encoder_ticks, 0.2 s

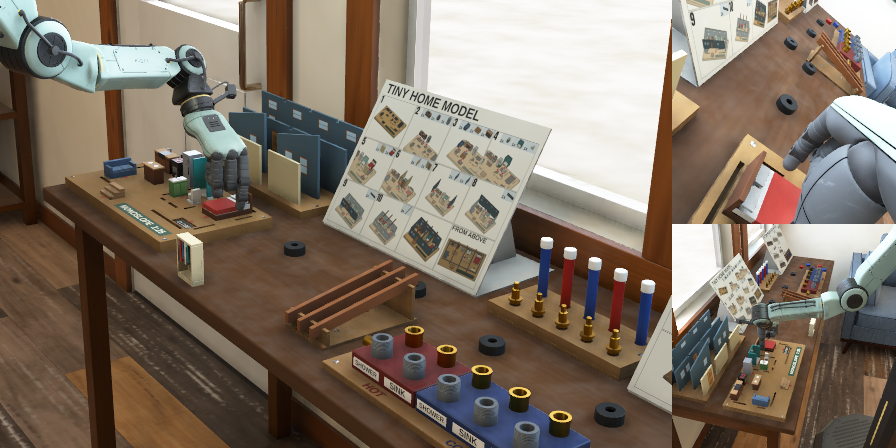R joints -75 26 55 -37 -92 107, 341 478 38, 3 -1 -100, 87 -50 3, 44, tips 20 13 148, 19 100 150, 8 52 89, -13 48 79. Torso joints 785. Base. Camera 1340 -1194 721, -39 85 -36, 91 42 2
1191,2343,2677,1624,998,3271,44,20,13,148,19,100,150,8,52,89,-13,48,79,785,0,0,2048

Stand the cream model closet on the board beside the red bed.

1191,2333,2731,1622,962,3244,44,20,13,148,19,99,150,8,52,90,-13,49,79,785,0,0,2048
